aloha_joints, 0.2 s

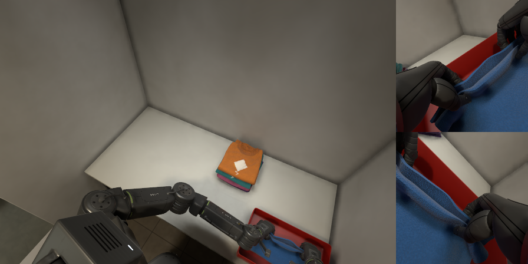R joints 65 39 -88 59 90 -29 -14, 653 -247 47, 4 3 -100, 87 48 5, 5, tips 13 32 104, 17 50 104, 4 50 105, -11 47 102, -24 48 92. L joints 55 -2 -84 62 9 -59 102, 592 -124 46, 18 -31 -93, -97 -23 -11, 3, tips 13 -31 104, 17 -48 105, 4 -47 104, -11 -42 102, -24 -43 92. Torso joints 780. Base. Camera 212 -132 1069, 35 52 -78, 83 -56 -1
[0.957, -0.041, -1.472, 1.077, 0.163, -1.025, 1.782, 0.04, 0.013, -0.031, 0.104, 0.017, -0.048, 0.105, 0.004, -0.047, 0.104, -0.011, -0.042, 0.102, -0.024, -0.043, 0.092, 1.139, 0.680, -1.543, 1.030, 1.571, -0.502, -0.250, 0.06, 0.013, 0.032, 0.104, 0.017, 0.050, 0.104, 0.004, 0.050, 0.105, -0.011, 0.047, 0.102, -0.024, 0.048, 0.092, 0.780, 0.000, 0.000, 0.000]

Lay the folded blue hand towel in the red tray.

[0.957, -0.060, -1.455, 0.989, 0.223, -0.963, 1.734, 0.00, 0.016, -0.053, 0.095, 0.017, -0.035, 0.100, 0.004, -0.043, 0.102, -0.011, -0.042, 0.102, -0.023, -0.043, 0.092, 1.116, 0.612, -1.514, 0.917, 1.622, -0.515, -0.338, 0.00, 0.015, 0.051, 0.095, 0.017, 0.041, 0.101, 0.004, 0.046, 0.103, -0.011, 0.047, 0.102, -0.023, 0.047, 0.092, 0.780, 0.000, 0.000, 0.000]
